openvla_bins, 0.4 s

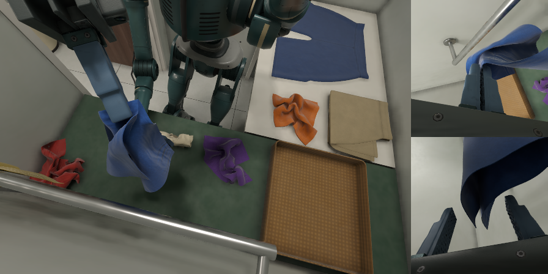R -115 42 458, 59 14 -80, -60 74 -31, 65. L -92 -30 200, 30 89 33, -28 -25 93, 2. Base. Camera 1530, 5 -36 -93

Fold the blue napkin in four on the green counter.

140 131 113 128 128 128 149 128 128 128 128 128 128 0 128 128 128
